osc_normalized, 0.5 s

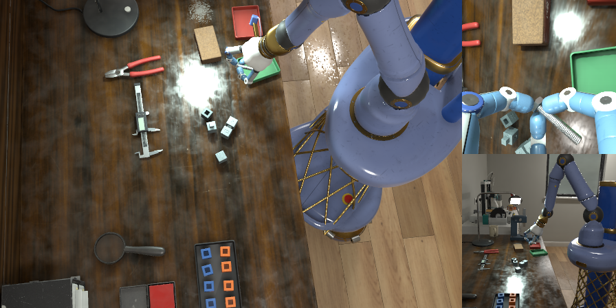R 164 -390 95, 19 -43 -88, -32 82 -47, 12, tips 0 -15 131, 12 6 130, -12 6 131. Camera 739 -35 1363, -27 -15 -95, -62 78 5

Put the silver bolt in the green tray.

[-0.395, 0.013, -0.144, 0.185, 0.060, -0.441, 1.00, 0.000, 0.000, 0.000, 0.000, 0.000, 0.000, 0.000, 0.000, 0.000]
